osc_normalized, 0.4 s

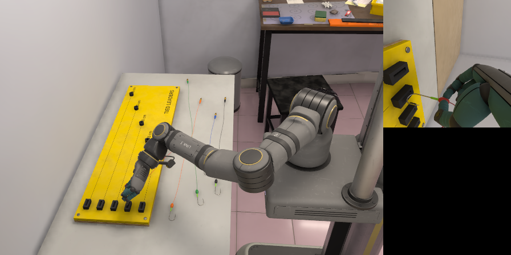R 587 140 87, 71 7 -70, -4 100 7, 0, tips 15 30 91, 15 46 92, 5 38 54. Base. Camera 279 860 935, 10 -77 -63, -99 -10 -4

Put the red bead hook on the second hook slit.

[-0.001, -0.004, -0.049, 0.000, 0.000, 0.000, 1.00, 0.000, 0.000, 0.000, 0.000, 0.000, 0.000, 0.000, 0.000, 0.000, 0.000, 0.000, 0.000]
